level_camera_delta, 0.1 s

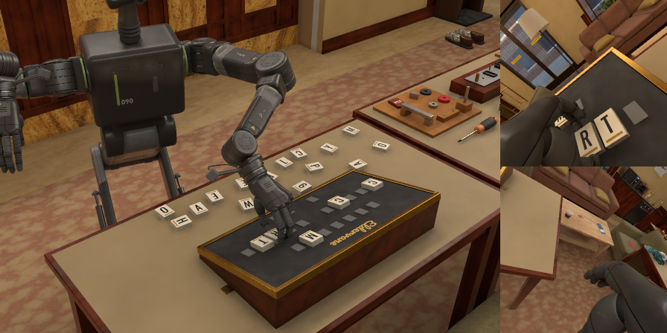R -570 780 1231, 0 100 0, 22 1 -97, 96, tips 15 -12 123, 21 106 124, 4 106 125, -13 107 122, -28 104 102. L 61 915 1090, 18 96 -19, -61 26 75, 40, tips 15 -18 124, 24 -73 125, 6 -73 125, -10 -43 56, -22 -42 50. Base. Camera 996, 0 55 83, 100 0 0

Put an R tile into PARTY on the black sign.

R500500500500500500500 L500501501501500500486t500488498i500506499m500506499r500500500l500500500 B500500500
